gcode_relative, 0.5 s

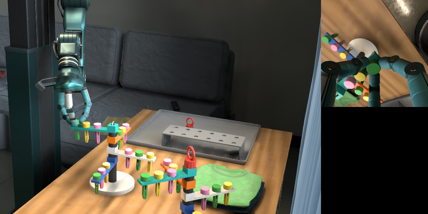R 320 -455 200, 19 -8 -98, -30 94 -13, 18, tips 0 -19 152, 15 8 152, -14 8 152. Base. Camera 965 -1640 702, -28 90 -32, 95 31 5

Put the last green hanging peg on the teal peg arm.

G91 G1 X5.6 Y5.9 Z10.9 A0.0 B0.0 C0.0 S31.2
M100 (thumb) 0.0 -9.3 1.3
M100 (index) 10.6 5.9 1.5
M100 (middle) -10.9 7.1 1.5
